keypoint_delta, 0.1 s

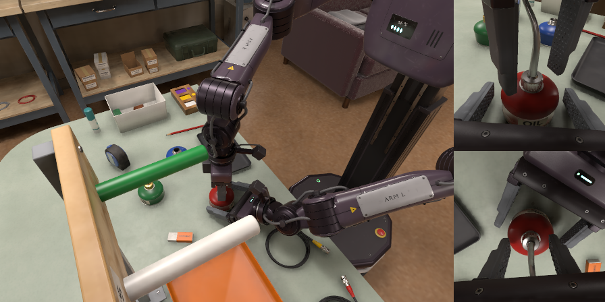R -10 605 440, 0 100 0, 0 0 -100, 50. L -10 647 437, -77 37 52, 56 0 83, 90. Camera 668, 0 73 69, 100 -1 0

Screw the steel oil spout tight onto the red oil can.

R500500499500499505501499496 L501500500501499504496499496
